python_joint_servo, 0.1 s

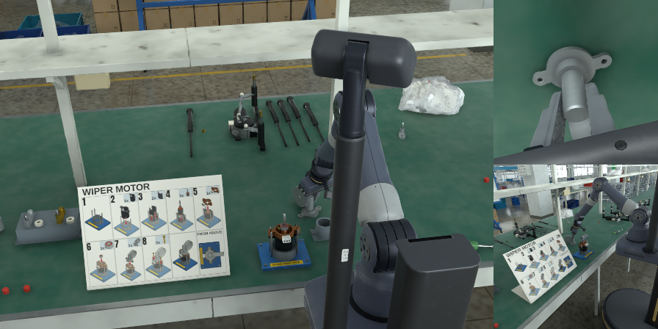R joints -1 61 76 18 26 -39, 641 46 51, 30 15 -94, -43 90 0, 24. Torso joints 571. Base. Camera -940 446 1200, 84 -10 -53, -13 -99 -2
arm.servo_j([-0.026, 1.068, 1.324, 0.321, 0.452, -0.687])
arm.gripper.move(0.024)
torso.move(0.571)
base.move(0.000, 0.000, 0.000)

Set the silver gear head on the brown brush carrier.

arm.servo_j([-0.027, 1.052, 1.330, 0.317, 0.463, -0.681])
arm.gripper.move(0.000)
